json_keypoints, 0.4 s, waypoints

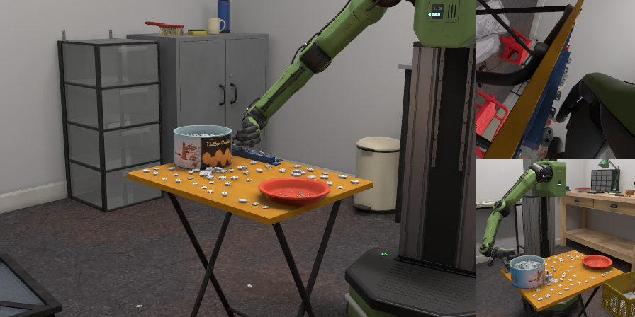R 299 -554 38, 94 -29 -17, 30 95 6, 11, tips 15 28 106, 18 65 108, 6 43 74, -10 40 66. Base. Camera 1832 439 444, -82 -52 -24, -54 84 1
{"arm": {"points": [186.2, -519.1, 58.6, 294.8, -568.4, 37.6, 304.1, -538.8, 39.4], "thumb": [15.3, 28.4, 106.0], "index": [17.7, 65.5, 107.8], "middle": [6.3, 43.3, 74.2], "ring": [-9.7, 40.1, 66.1]}, "base": [0.0, 0.0, 0.000]}

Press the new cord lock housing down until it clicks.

{"arm": {"points": [185.9, -518.8, 56.2, 293.7, -569.3, 34.3, 303.4, -539.5, 35.9], "thumb": [19.6, 28.6, 106.7], "index": [17.7, 65.2, 107.7], "middle": [6.2, 43.5, 73.8], "ring": [-9.7, 40.1, 66.2]}}
